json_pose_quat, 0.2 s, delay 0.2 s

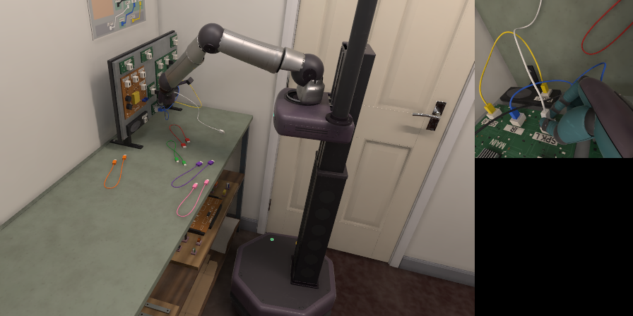R 686 -293 1015, 49 -87 -5, -13 -2 -99, 0, tips 23 37 124, 16 57 127, 6 45 62, -10 43 56, -22 42 50. Base. Camera 144 1252 1667, 9 -84 -53, -99 -15 7
{"arm": {"position": [0.686, -0.293, 1.015], "rotation": [0.133, -0.227, 0.686, -0.678], "gripper": 0.000, "thumb": [0.023, 0.037, 0.124], "index": [0.016, 0.057, 0.127], "middle": [0.006, 0.045, 0.062], "ring": [-0.010, 0.043, 0.056], "little": [-0.022, 0.042, 0.050]}, "base": [0.000, 0.000, 0.000]}

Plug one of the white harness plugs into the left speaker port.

{"arm": {"position": [0.672, -0.291, 1.015], "rotation": [0.139, -0.229, 0.686, -0.677], "thumb": [0.019, 0.064, 0.112], "index": [0.022, 0.026, 0.112]}}
